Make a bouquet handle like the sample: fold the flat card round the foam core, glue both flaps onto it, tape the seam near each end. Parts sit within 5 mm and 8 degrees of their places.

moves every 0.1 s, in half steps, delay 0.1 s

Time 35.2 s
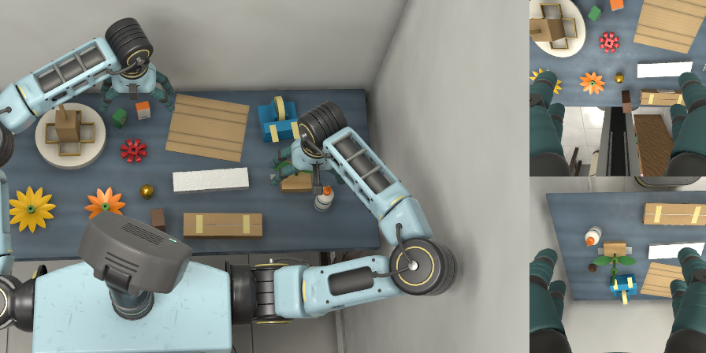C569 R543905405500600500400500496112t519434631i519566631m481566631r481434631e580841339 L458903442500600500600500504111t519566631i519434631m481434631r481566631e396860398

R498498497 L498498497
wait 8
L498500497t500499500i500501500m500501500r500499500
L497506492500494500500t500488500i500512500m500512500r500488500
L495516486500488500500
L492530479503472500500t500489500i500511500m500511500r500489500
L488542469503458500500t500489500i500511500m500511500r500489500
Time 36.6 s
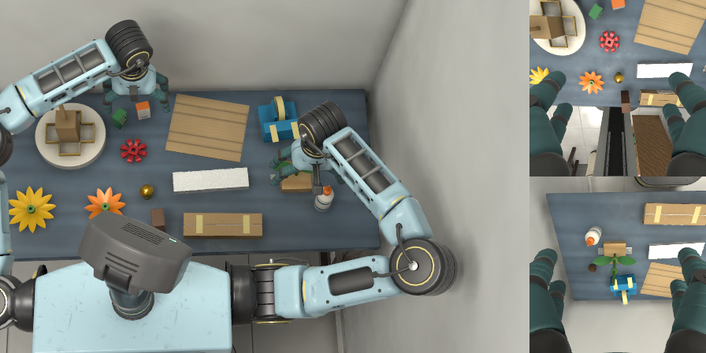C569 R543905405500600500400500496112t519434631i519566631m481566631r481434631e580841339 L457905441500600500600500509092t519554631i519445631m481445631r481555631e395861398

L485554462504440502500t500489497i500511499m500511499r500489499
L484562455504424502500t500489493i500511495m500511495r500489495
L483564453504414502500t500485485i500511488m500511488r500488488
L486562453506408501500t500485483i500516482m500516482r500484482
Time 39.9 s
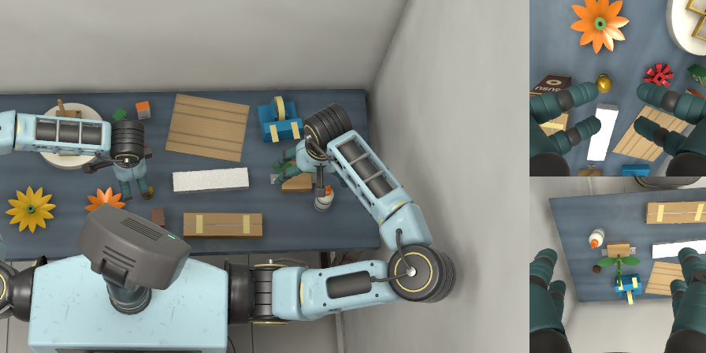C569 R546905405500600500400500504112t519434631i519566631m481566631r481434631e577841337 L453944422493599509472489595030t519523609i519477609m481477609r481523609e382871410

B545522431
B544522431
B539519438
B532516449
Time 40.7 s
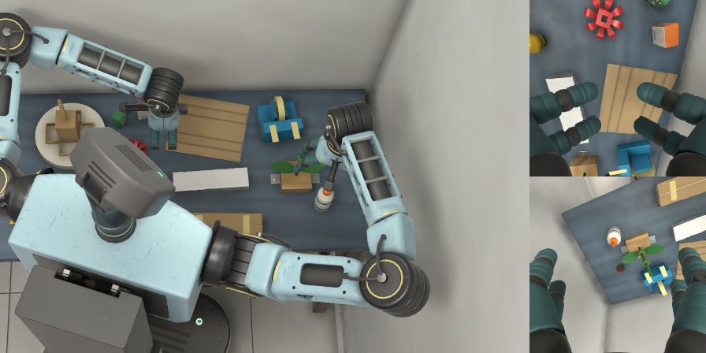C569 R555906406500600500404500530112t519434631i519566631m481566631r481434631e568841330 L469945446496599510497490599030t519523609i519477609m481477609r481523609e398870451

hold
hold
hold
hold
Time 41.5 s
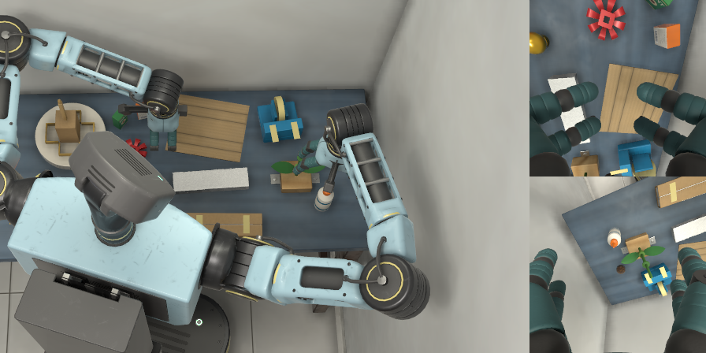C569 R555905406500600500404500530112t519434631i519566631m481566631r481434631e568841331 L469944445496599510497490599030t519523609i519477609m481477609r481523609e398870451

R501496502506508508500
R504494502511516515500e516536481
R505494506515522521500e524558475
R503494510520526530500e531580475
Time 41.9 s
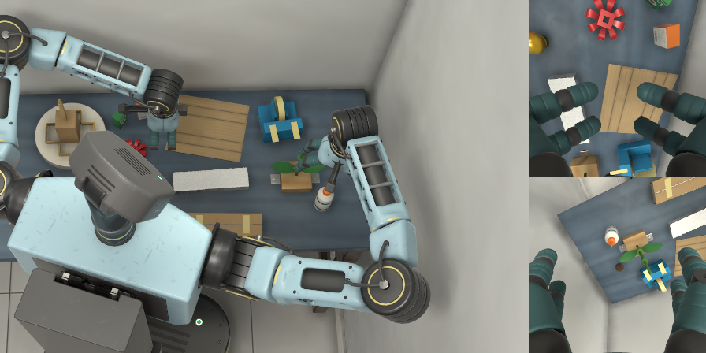C569 R555905406494600505407493535112t519434631i519566631m481566631r481434631e569845328 L469945445496599510497490599030t519523609i519477609m481477609r481523609e398870451

R495494521521528539500e536598479
R482496530521526546500e540614493
R466494545520520552500e542626514
R446494559516512553500e544632547
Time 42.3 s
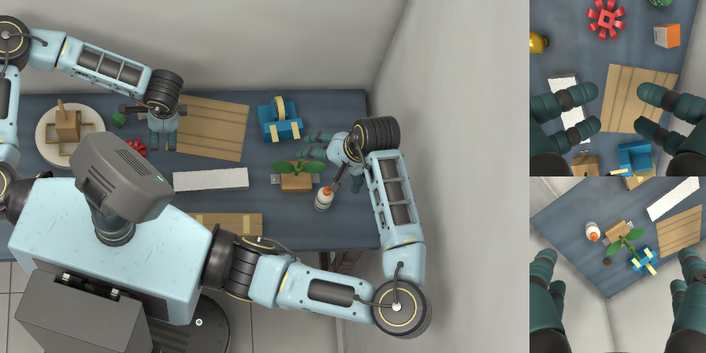C569 R554904411473595518417468546112t519434631i519566631m481566631r481434631e575861325 L469944445496599510497490599030t519523609i519477609m481477609r481523609e398870451

R427494573512502551500e540630579
R407494583503490542500e532616615 Le499500498
R391496589498478528500e523590644
R383496590493468510500e507558673
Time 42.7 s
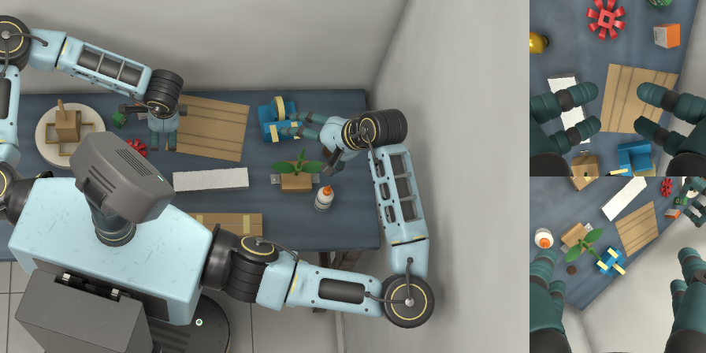C569 R542903422451585520427447543112t519434631i519566631m481566631r481434631e580880339 L469944445496599510497489599030t519523609i519477609m481477609r481523609e398870451

R375498586490460490500e493518681
R379496578489458471500e475482686
R386494568491460457500e460450673 Le500498500
R402492556493466446500e449426651
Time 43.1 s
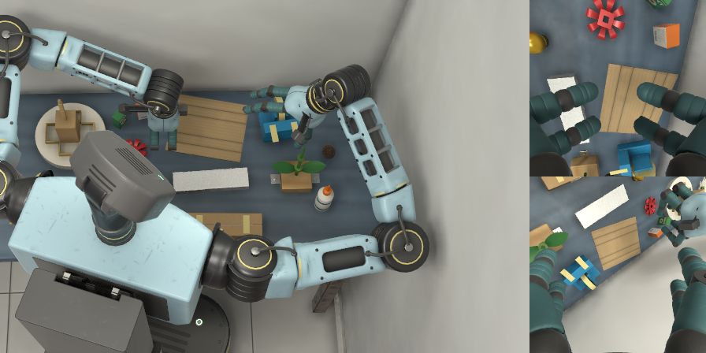C569 R524904435455589505415456530112t519434631i519566631m481566631r481434631e578881367 L469945446496599510497490599030t519523609i519477609m481477609r481523609e398871451

R422490546497472441500e441414627
R444488538500480438500e438410602
R462486530502486444500e440418578
R476486522503490453500e450430554
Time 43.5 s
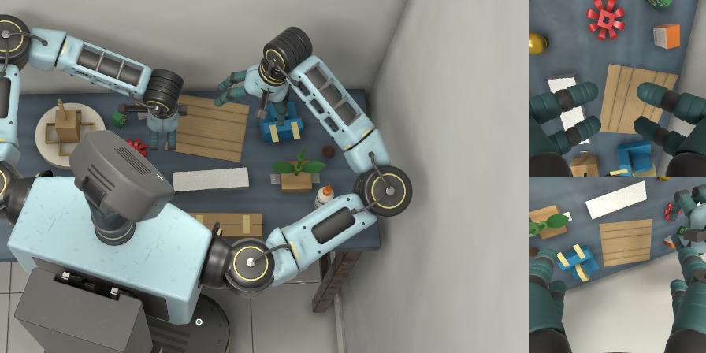C569 R514902441484599498403485518112t519434631i519566631m481566631r481434631e569868385 L469945445496599510497490599030t519523609i519477609m481477609r481523609e398870451

R487488517504494465500e461448535
hold
hold
R499496498501500494500
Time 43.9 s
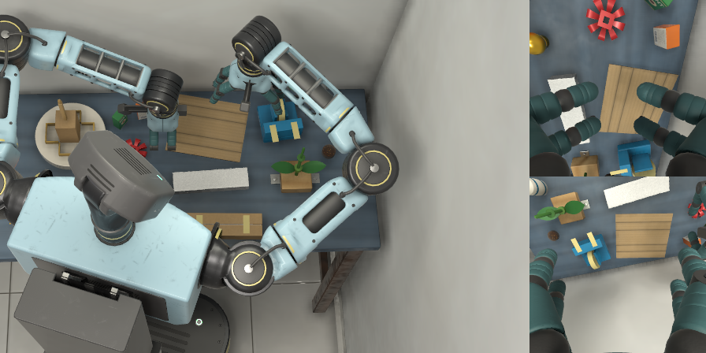C569 R513901444499600500401499516112t519434631i519566631m481566631r481434631e564861389 L469945445496599510497490599030t519523609i519477609m481477609r481523609e398870451

R499498498
hold
R499498498500500500500
hold
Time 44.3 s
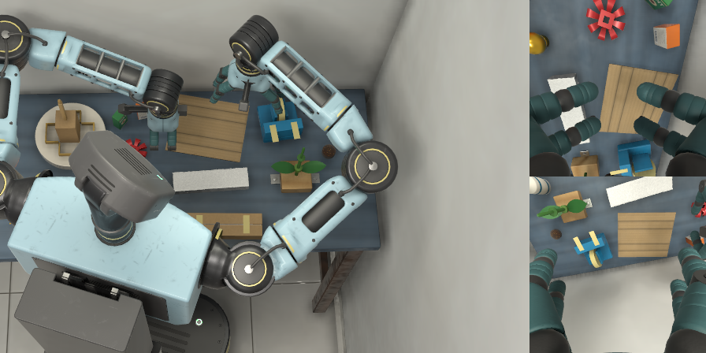C569 R513901444500600500401500516112t519434631i519566631m481566631r481434631e564861389 L469945445496599510497490599030t519523609i519477609m481477609r481523609e398870451

R497504500t500505500i500495500m500495500r500505500 L499502498
R495514504 L499506498
R490532510t500505500 L499514498
R485554521t500506502i500490503m500490503r500510503 L499526498
R481580531t500501500i500499500m500499500r500501500 L499540498
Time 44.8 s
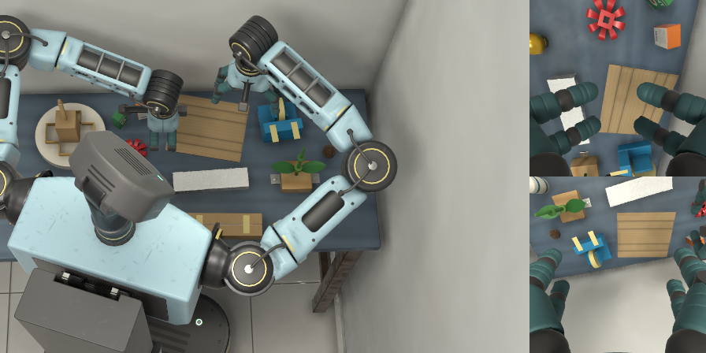C569 R512904445500600500401500516105t519440631i519561631m481561631r481439631e563862390 L469946445496599510497490599030t519523609i519477609m481477609r481523609e398871451

R473606542t500506501i500490502m500490502r500510502 L500554497
R469626550t500512501i500482502m500482502r500518502 L500564497
R466638555t500497499i500503498m500503498r500497498 L500568497
R465644557 L500566497
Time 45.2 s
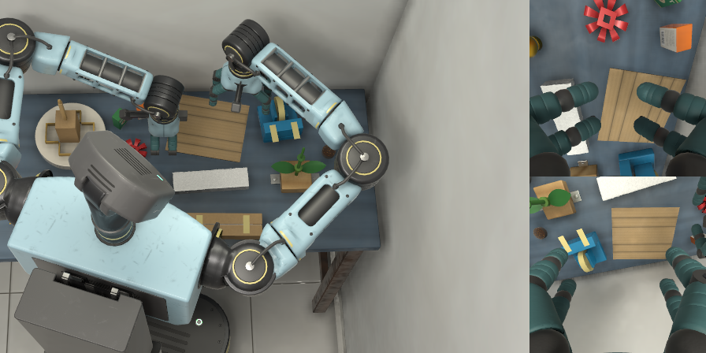C569 R509919451500600499401500516083t519449633i519548634m481548634r481452634e560869397 L469954445496599510497490599030t519523609i519477609m481477609r481523609e400876451

R465648557503500500500i500512497m500512497r500488497 L499558498
R465648557t500497499 L500546497
R466646555 L500532497
R469636552 L499520498
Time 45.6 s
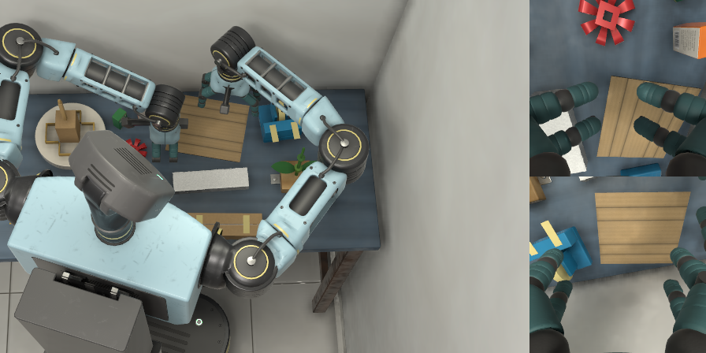C569 R504942460500600499401500516103t519440631i519559631m481559631r481441631e552879404 L469963445496599510497490599030t519523609i519477609m481477609r481523609e402880451

R471620546
R477596536
R482568526
R489544515
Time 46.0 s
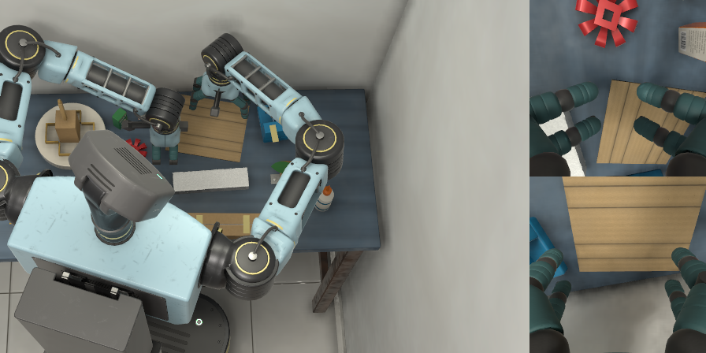C569 R499960467500600499401500516103t519440631i519559631m481559631r481441631e543888408 L469965445496599510497490599030t519523609i519477609m481477609r481523609e402881451

hold
hold
hold
hold
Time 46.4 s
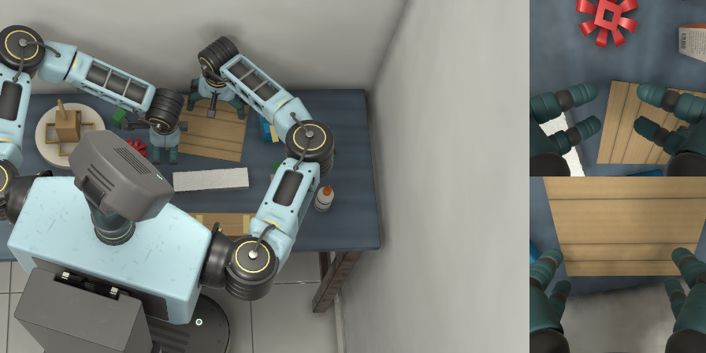C569 R498964469500600500401500516103t519440631i519559631m481559631r481441631e542889409 L469965445496599510497490599030t519523609i519477609m481477609r481523609e402881451

hold
hold
L500500497
L502500496
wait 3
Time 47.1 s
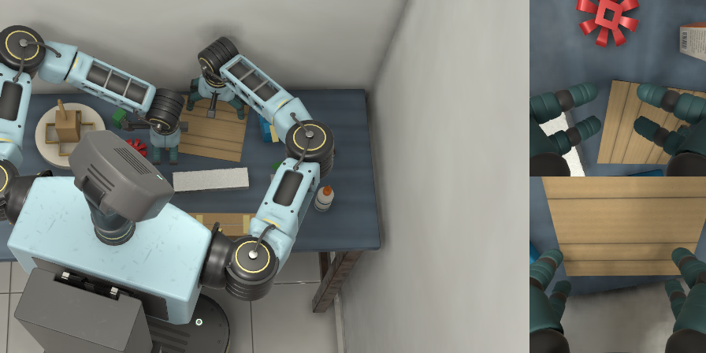C569 R498964469500600500401500516103t519440631i519559631m481559631r481441631e542889409 L469965445496599510497490599030t519523609i519477609m481477609r481523609e402881451

hold
R500508497
R500520497
R500536497
R502544499
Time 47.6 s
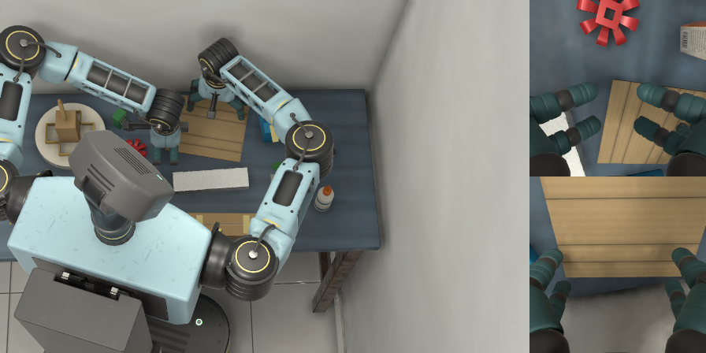C569 R498966469500600500401500516103t519440631i519559631m481559631r481441631e541890409 L470965445496599510497490599030t519523609i519477609m481477609r481523609e402881451

R502542499
R500534500
R499526498
R498516497
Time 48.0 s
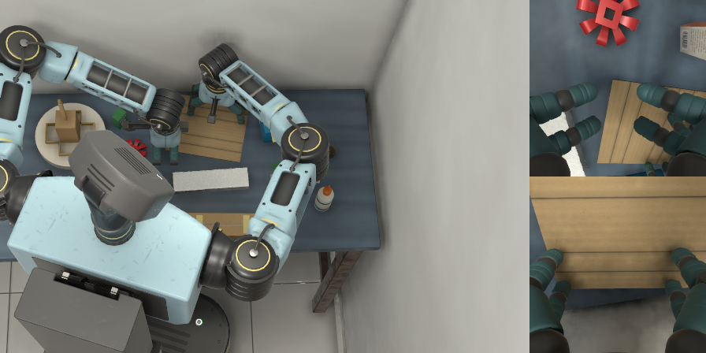C569 R499972469500600500401500516103t519440631i519559631m481559631r481441631e539894409 L470965445496599510497490599030t519523609i519477609m481477609r481523609e402881451

hold
R500506497
hold
Ri500501500m500501500
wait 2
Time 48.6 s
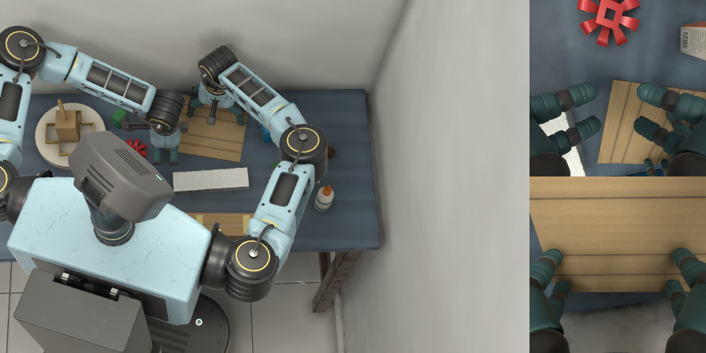C569 R499973469500600500401500516104t519440631i519560631m481560631r481440631e539894409 L469965445496599510497490599030t519523609i519477609m481477609r481523609e402881451

R491504494
R481504491
R472504488
R465504486t500501501r500500501
R468502486
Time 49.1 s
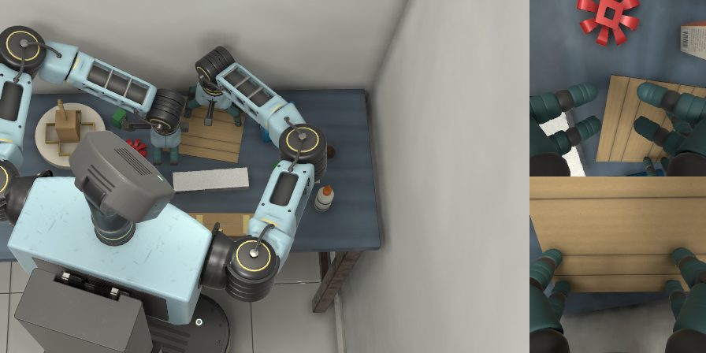C569 R496973468500600500401500516104t519439631i519560631m481560631r481440631e538894409 L470965445496599510497490599030t519523609i519477609m481477609r481523609e402881451

R472498488m500501500
R482494496i500501500
R495488504
R504490512i500501500 L499500498
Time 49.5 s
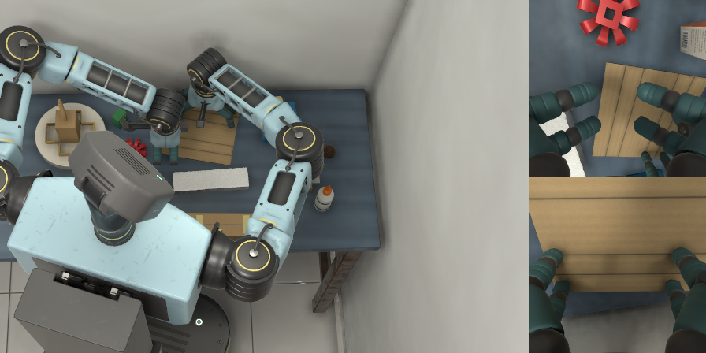C569 R492972467500600500401500516104t519440632i519560631m481560631r481440632e537894410 L470965445496599510497490599030t519523609i519477609m481477609r481523609e402881451

R509494516 L499504498
R507506513 L499510498
R505516506t500500499i500499500r500500499 L499516498
R501520502 L500522500
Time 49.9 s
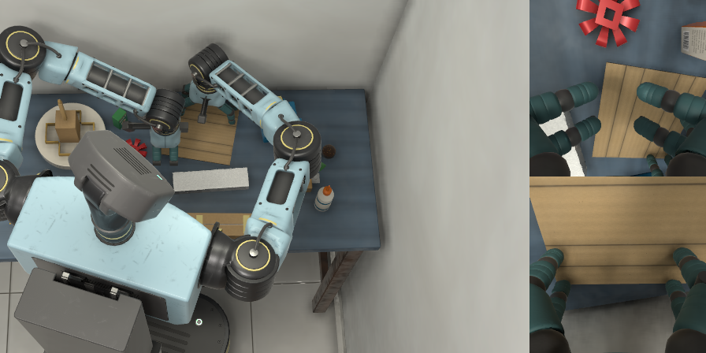C569 R493972470500600500401500516104t519440632i519561631m481560631r481440632e536894410 L469966445496599510497490599030t519523609i519477609m481477609r481523609e402882451

R500518500 L500526500500498500500
Rm500499500 L500526500
L500526500
R502516499 L501520502
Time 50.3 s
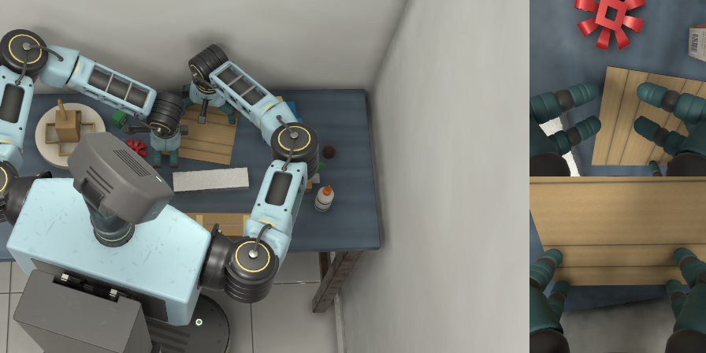C569 R493973470500600500401500516105t519440630i519560631m481560631r481439630e535895410 L469970445496599510497490599030t519523609i519477609m481477609r481523609e403884451

Rt500500501r500501501 L500514503
hold
Rr500502501
Rt500501501
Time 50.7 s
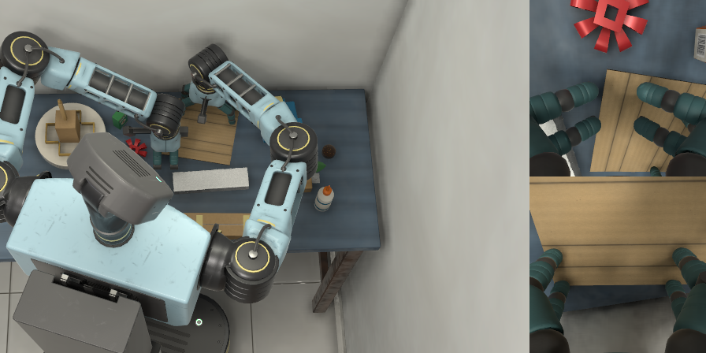C569 R493973470500600500401500516105t519439631i519560631m481560631r481439631e535895410 L469972445496599510496490599030t519523609i519477609m481477609r481523609e403885451

Ri500499501
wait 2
Rm500499501r500502501
hold
L503500500
Rt500501500r500503501
hold
L501500502
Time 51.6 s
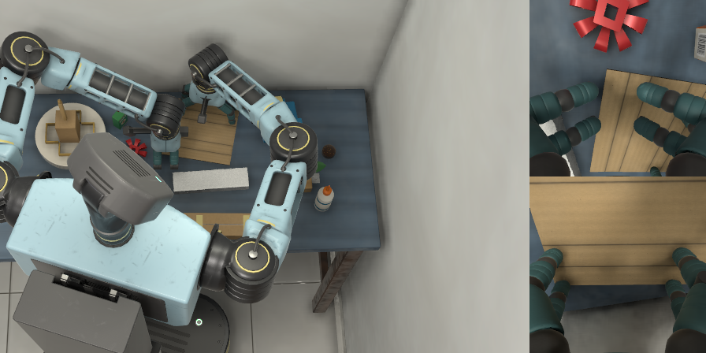C569 R493973470500600500401500516105t519440631i519560631m481560631r481439631e535895410 L469972445496599510496490599030t519523609i519477609m481477609r481523609e403885451

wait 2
R500518497 L497518500
R500520497 L494534499502500499500
L494542499
L496534501
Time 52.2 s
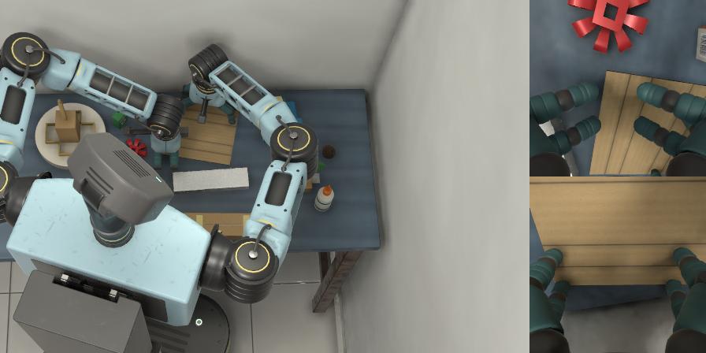C569 R493973470500600500401500516105t519440631i519560631m481560631r481439631e535895410 L469974445496599510496489599030t519523609i519477609m481477609r481523609e403887451

Ri500498500 L499522506e504504499
Rt499501500 L501510509
R500520497 L503504515
Rr500504500 L503502515499500498500
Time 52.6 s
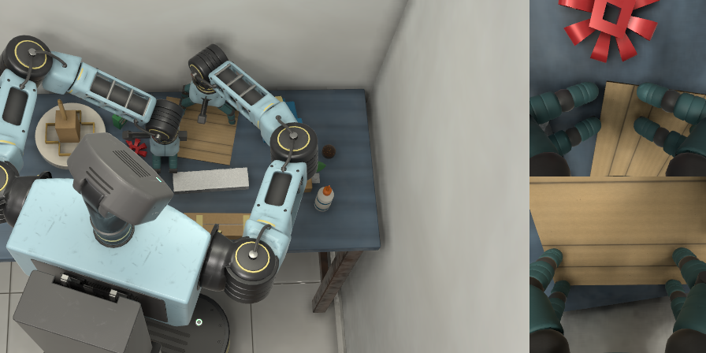C569 R493973470500600501401500516105t519439631i519560631m481560631r481439631e535895410 L469978446497599511496489599030t519523609i519477609m481477609r481523609e404887450

L502500513501500492500
Rt500502501i500498501m500498500r500504501 L501498512504502485500
L501496509505502479500m500502500
L500496507505502476500m500503499
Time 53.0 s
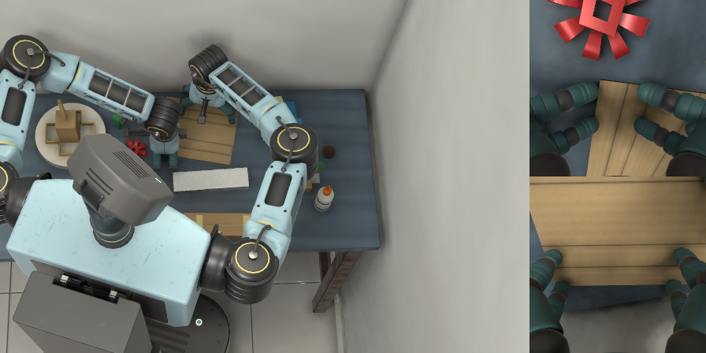C569 R493973470500600501401500516105t518439631i519560631m481560631r481440631e535895410 L469977447501599511497489599030t519523609i519477609m481474610r481523609e401887451

L499494506504500475500m500505498
L501492504504500475500
L501494504503500480500m500507497
Rt500503501
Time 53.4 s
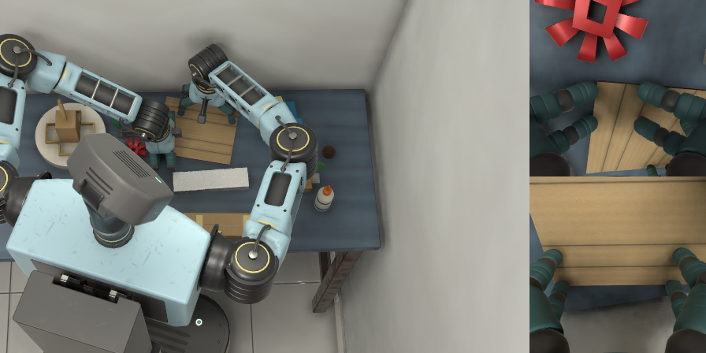C569 R493973470500600500401500516105t518439631i519560631m481560631r481440631e535895410 L469976447514598514496487599030t519523609i519477609m481473611r481523609e394887450

Rm500498501 Lm500508496
hold
Lm500509495
Lm500510495
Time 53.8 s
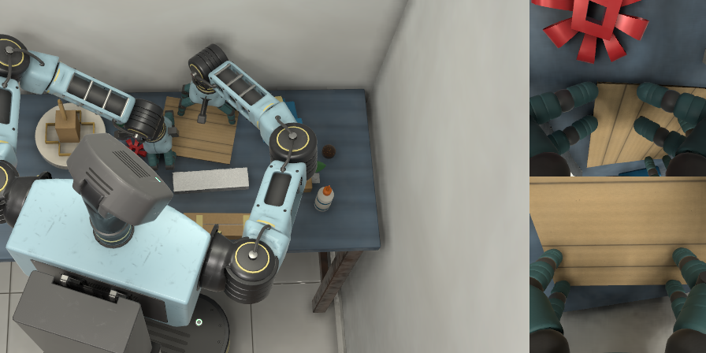C569 R493973470500600500401500516105t518439631i519560631m481560631r481440631e535895410 L469976447517597514496486599030t519523609i519477609m481474611r481523609e393887450

Rr500504502 L501500504500500500500
L504500505502510499500m500510495
Ri500498502 L506500505503520500500m500510495
L508498504504530499500m500510495
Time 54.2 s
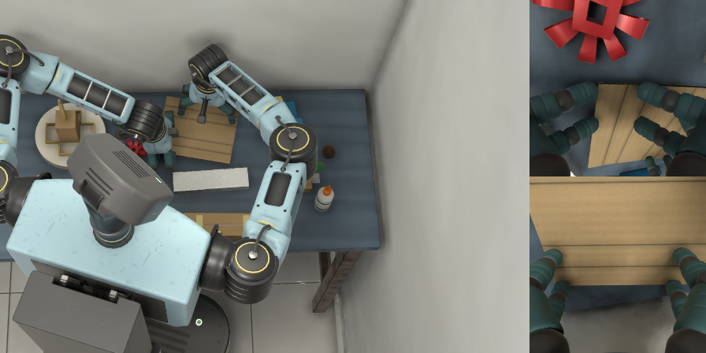C569 R493973470500600500401500516105t518440631i519560631m481560631r481440631e535895410 L470976447518597514499486599030t519523609i519477609m481475610r481523609e393887450

Rt500503501m500498501 L508498504504536499500m500510495
Rr500504501 L511498505504538499500i500501500
L511498505504536499500e504486502
L509492506508526501500
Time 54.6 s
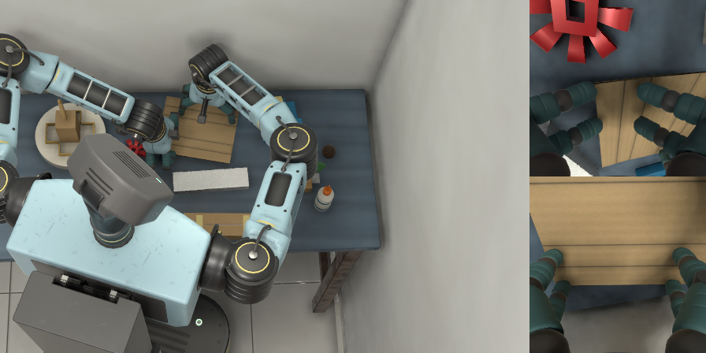C569 R493973470500600500401500516104t518440631i519561632m481560631r481440631e535895410 L471976447520597513516484597031t519523609i519475609m481479608r481523609e393886450

Rt501503501i500497500 L506484508515514504500i500503500m500505497
L504478509522506506500m500499501
L504474509529500509500i500505498m500494503
L503470510536498509500i500506497m500493503
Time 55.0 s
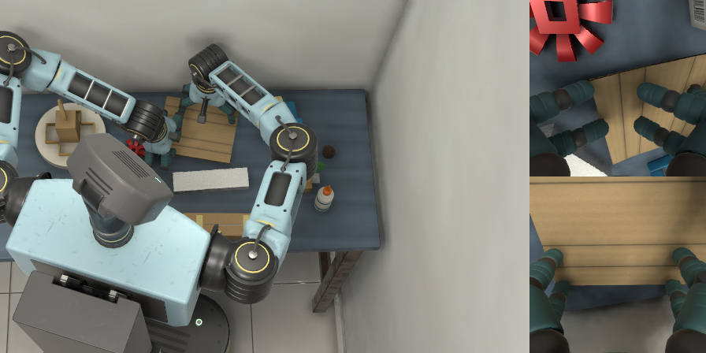C569 R493973470500600500401500516104t519440631i519560631m481560631r481440631e535895410 L471974447520596518525477594033t519523609i519473611m481483606r481523609e396884451

L504468512540498508500i500507496m500495502
L503466515539498506500i500508496
L506464518535500507500
L506462523526500508500i500508497
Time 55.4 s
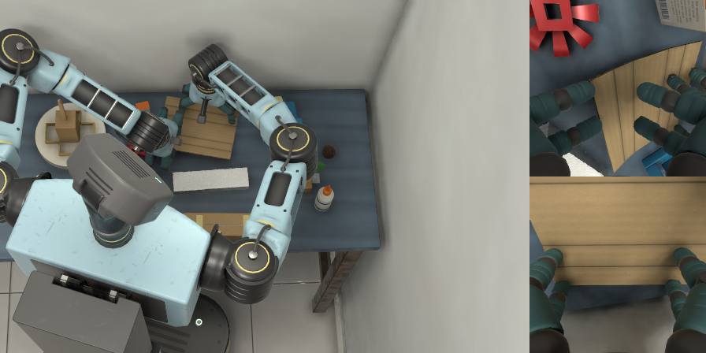C569 R493973470500600501401500516104t519440631i519560631m481560631r481440631e535895410 L471969449515592536525461589032t519523609i519475610m481477608r481523609e400882451

L506462528519500509500e523472501
Rt500503501 L507462534511500509500
R499520496 L507462540507498507500i500507498
Rr500505501 L507466547505496506500i500507499
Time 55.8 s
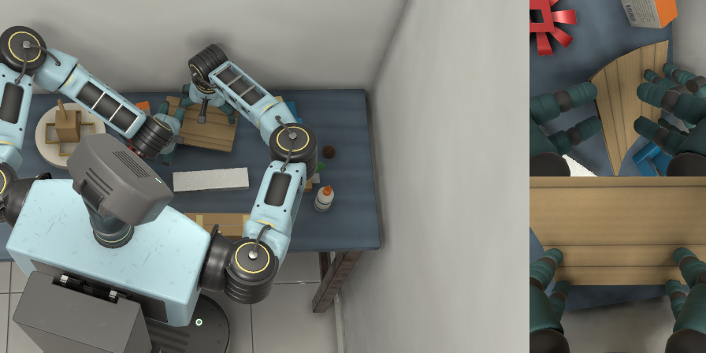C569 R493973470500600501401500516104t519440631i519560631m481560631r481440631e535895410 L472963452511589545526454585030t519523609i519477608m481477609r481523609e403877451

L508468551502494503500
Ri500497501 L508474556501492502500i500505501
L508480559502490499500i500502503
L507486557500488497500i500499505
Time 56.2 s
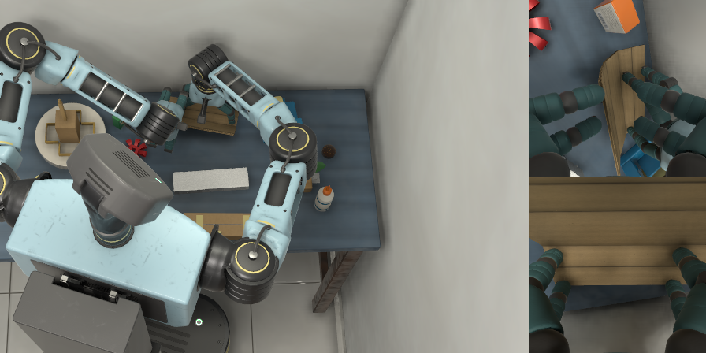C569 R493973470500600501401500516104t519440631i519560631m481560631r481440631e535895410 L473957459507588546524454585023t519523609i519484604m481477609r481523609e403875451

L507490554501488494500i500496505
L505490548500488493500i500496504
L503494545500488490500i500496503
L504496539i500496502
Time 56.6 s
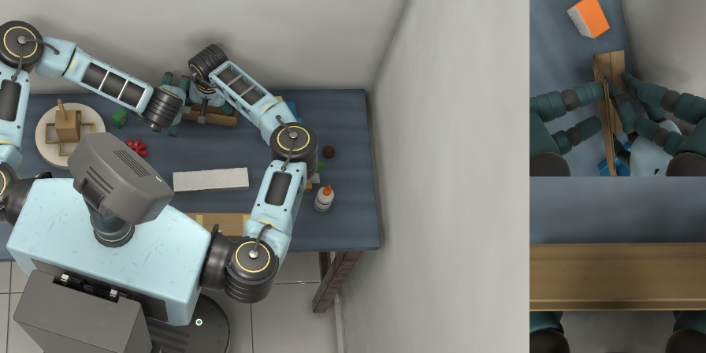C569 R493973470500600500401500516104t519440631i519560631m481560631r481440631e535894410 L474956467506588547518453586026t519523609i519480609m481477609r481523609e401875451

Ri500496502 L502500530
Rr500504502 L502502520
Li500498500
Ri500496501
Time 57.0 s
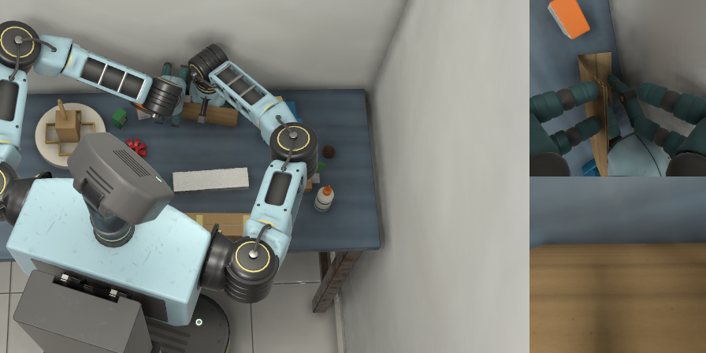C569 R493973470500600500401500516104t519440631i519560631m481560631r481440631e535894410 L474955471507588547514453587030t519523609i519477610m481477609r481523609e401875451

Lm500500501
Rt500503501
hold
L501502502i500501500m500501501
Rr500504501 L499498491e504492499
L496496478
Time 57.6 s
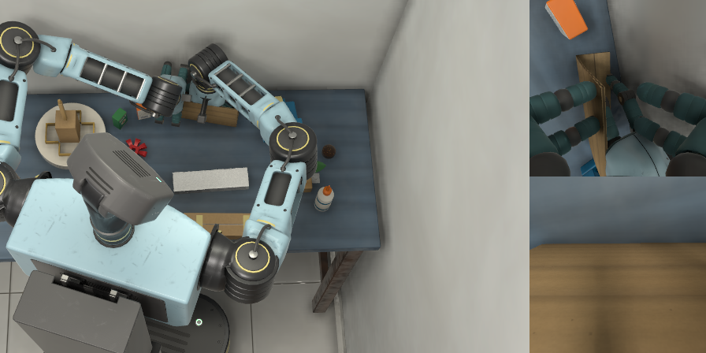C569 R493973470500600500401500516104t519440631i519560631m481560631r481440631e535894410 L474955471508588547514453587031t519523609i519476610m481476609r481523609e401875451

Rm500499500 L492498459i500501499
L491506443m500501500
L488518432
Ri500496501 L490532428
